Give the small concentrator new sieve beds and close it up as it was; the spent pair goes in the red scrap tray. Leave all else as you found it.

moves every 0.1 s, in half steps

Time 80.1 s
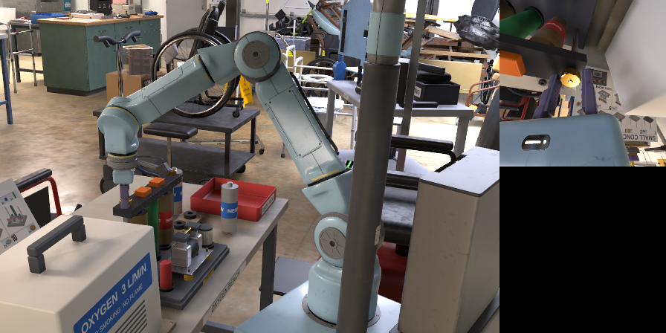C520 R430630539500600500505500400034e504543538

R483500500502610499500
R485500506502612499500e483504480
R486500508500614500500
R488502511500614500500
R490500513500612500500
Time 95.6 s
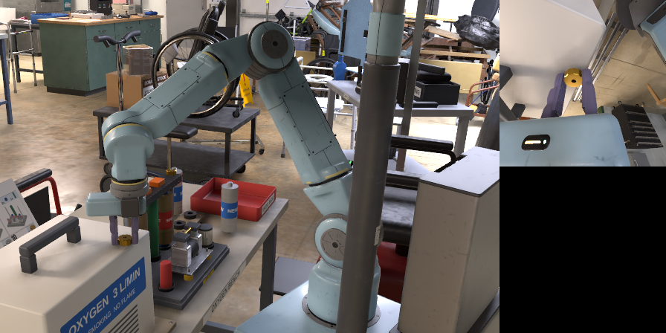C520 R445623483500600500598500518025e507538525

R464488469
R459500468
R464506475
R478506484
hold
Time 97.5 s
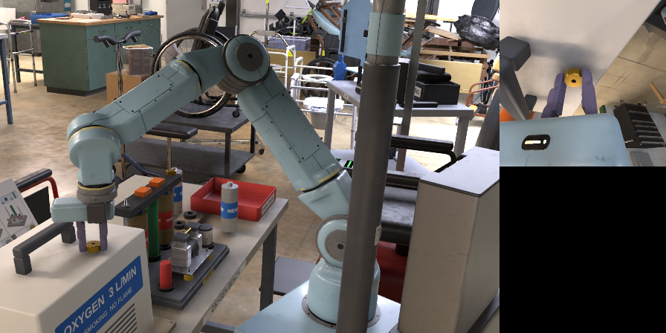C520 R433624476500600500598500518025e494544521

hold
R500502500
hold
hold
R500502500500500500520
hold
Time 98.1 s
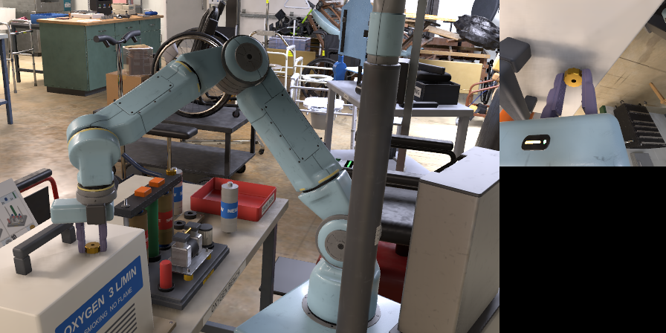C520 R433624476500600500598500518029e494545521

hold
hold
hold
hold
R503496500
R506486501
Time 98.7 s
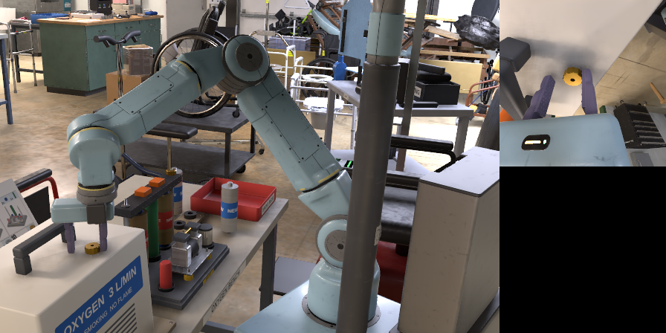C520 R433624476500600500598500518045e494544521

R506464501500506500500
R500440500500518500500e521484494
R490430497502530499500
R481438494502536496500
R462456489502540496500
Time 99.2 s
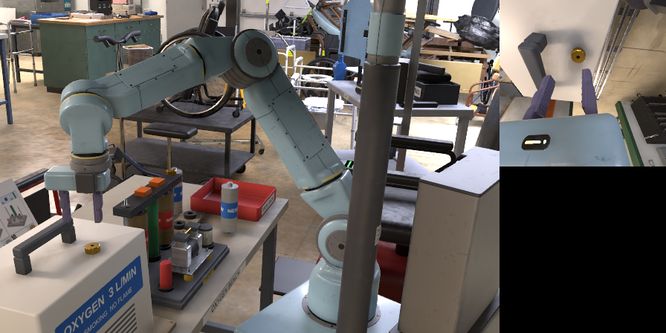C520 R430608475501600500600499495045e498541518

R438474484502548496500
R426486481504546495500
R431490481504536495500
R453498487503524498500
R478512494
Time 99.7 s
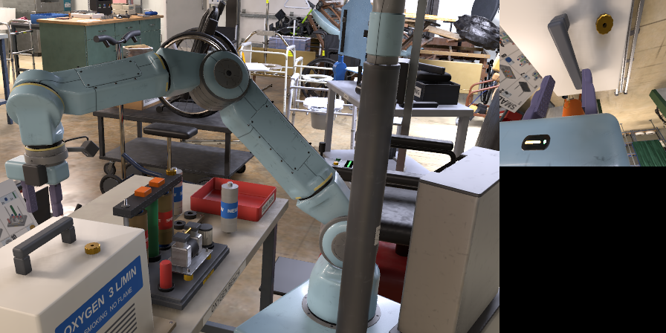C520 R415605471505600502593496463045e485550508

R492518499
R497514500500500500500
R500508500
hold
hold
R500500500
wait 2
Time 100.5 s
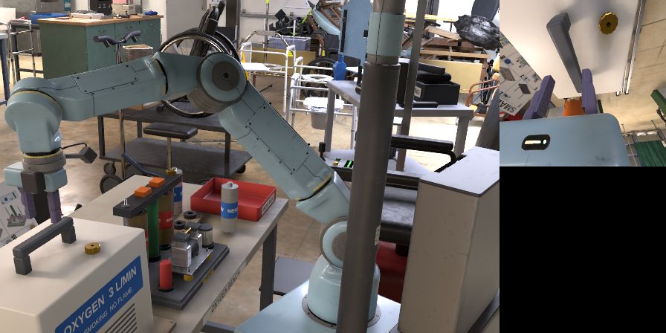C520 R414608471505600502593496462045e483552508

R498512501
R498524501
R498534501
R500536503
R500532503
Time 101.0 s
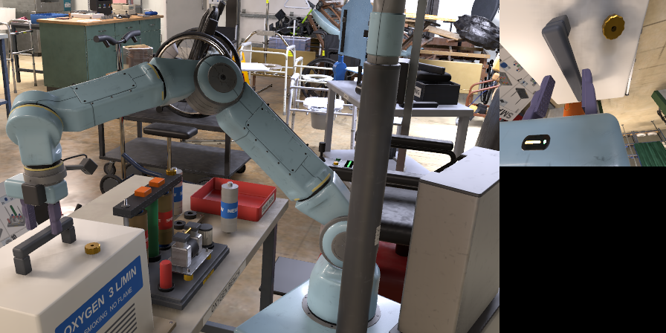C520 R414615471505600502593496463045e482553509

R498526501
R497516500
R494508502
hold
hold
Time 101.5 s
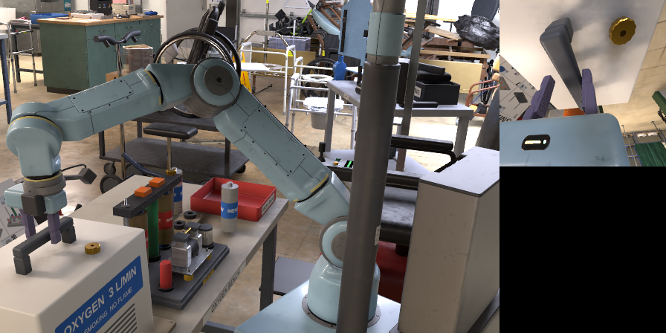C520 R413619472505600502593496463045e481554510

R500500500
hold
R500500500500500500460
R500500500500500500460
R500500500500500500460
R500500500500500500465
hold
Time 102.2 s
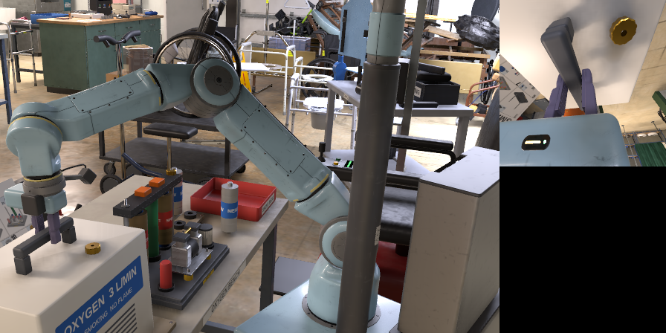C520 R413619472505600502593496463022e481554510

hold
hold
R506496501498498501500
R511492504498496504500
R519488508496494505500e521482522
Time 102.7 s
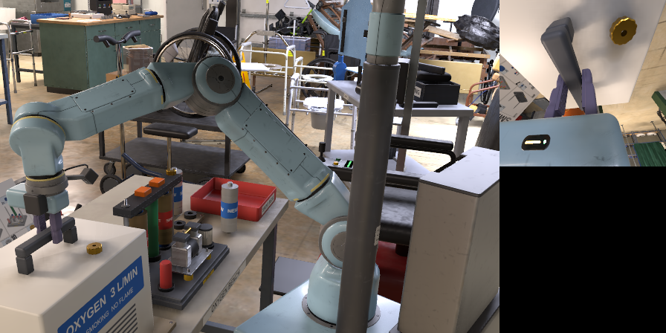C520 R414619472504600502593497464022e482553511

R525484514498496507500e528476527
R532486519499496506500e534472522
R534484519
R536488521
R534494522
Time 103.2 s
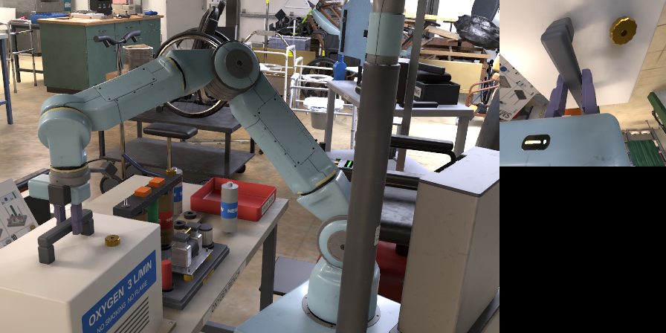C520 R422616477500600500594500467022e491546517

R529500518
R521504514
R513506508
R507506502
R503506500
